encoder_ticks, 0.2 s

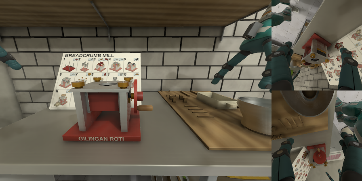R joints 55 119 -50 121 -47 64 42, 329 -364 151, 11 38 -92, -89 45 8, 126, tips 0 -73 145, 12 72 147, -12 72 147. L joints 99 77 -71 112 -65 70 71, 438 149 196, 11 -41 -91, 97 26 0, 126, tips 0 75 146, 12 -74 146, -12 -74 147. Torso joints 481. Base. Head -20 14. Camera 196 -32 186, 91 -33 -24, -34 -94 0
2678,3406,1481,3419,1510,2778,2528,126,0,-73,145,12,72,147,-12,72,147,3172,2925,1238,3317,1308,2843,2853,126,0,75,146,12,-74,146,-12,-74,147,481,0,0,2048,1821,2207

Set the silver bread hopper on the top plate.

2688,3415,1491,3423,1463,2824,2363,126,0,-73,145,12,72,147,-12,72,147,3172,2926,1238,3317,1308,2843,2853,126,0,75,146,12,-74,146,-12,-74,146,481,0,0,2048,1821,2207
